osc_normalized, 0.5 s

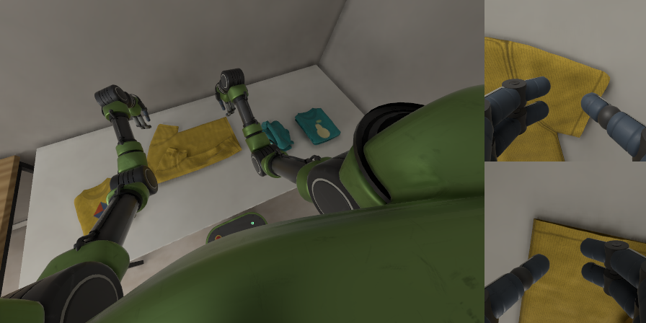R 690 -185 103, -1 0 -100, -95 -32 1, 26, tips 0 -22 145, 12 21 146, -12 21 147. L 770 214 103, -1 0 -100, 96 -28 -1, 26, tips 0 22 145, 12 -21 146, -12 -21 147. Base. Camera 94 -24 764, 39 -17 -90, -39 -92 0

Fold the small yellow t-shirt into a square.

[-0.018, -0.003, 0.013, 0.000, -0.002, 0.000, 0.58, 0.000, 0.000, 0.000, 0.000, 0.000, 0.000, 0.000, 0.000, 0.000, -0.016, 0.000, 0.016, 0.000, -0.002, 0.000, 0.58, 0.000, 0.000, 0.000, 0.000, 0.000, 0.000, 0.000, 0.000, 0.000, 0.191, 0.001, 0.001]
